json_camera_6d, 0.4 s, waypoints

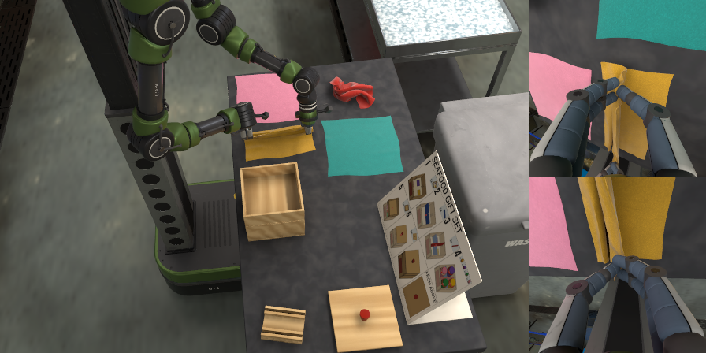R -64 -154 1957, 5 46 89, 10 88 -46, 0, tips 0 -5 146, 12 2 147, -12 5 148. L 151 -184 1965, 4 26 96, 11 96 -26, 0, tips 0 7 147, 12 -6 148, -12 -6 148. Base. Camera 1566, -7 -58 -81
{"right": {"position": [-0.064, -0.154, 1.957], "rotation": [0.993, -0.116, 0.004, 0.105, 0.883, -0.458], "gripper": 0.000, "thumb": [0.000, -0.005, 0.146], "index": [0.012, 0.002, 0.147], "middle": [-0.012, 0.005, 0.148]}, "left": {"position": [0.151, -0.184, 1.965], "rotation": [0.993, -0.116, -0.007, 0.110, 0.958, -0.264], "gripper": 0.000, "thumb": [0.000, 0.007, 0.147], "index": [0.012, -0.006, 0.148], "middle": [-0.012, -0.006, 0.148]}, "base": [0.000, 0.000, 0.000]}

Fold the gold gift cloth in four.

{"right": {"position": [-0.064, -0.151, 1.957], "rotation": [0.994, -0.107, 0.002, 0.096, 0.888, -0.450], "gripper": 0.000, "thumb": [0.000, 0.005, 0.141], "index": [0.012, -0.005, 0.144], "middle": [-0.012, -0.005, 0.144]}, "left": {"position": [0.152, -0.181, 1.966], "rotation": [0.993, -0.114, -0.005, 0.109, 0.960, -0.256], "gripper": 0.000, "thumb": [0.000, -0.006, 0.141], "index": [0.012, 0.006, 0.143], "middle": [-0.012, 0.002, 0.144]}, "base": [0.000, 0.000, 0.000]}
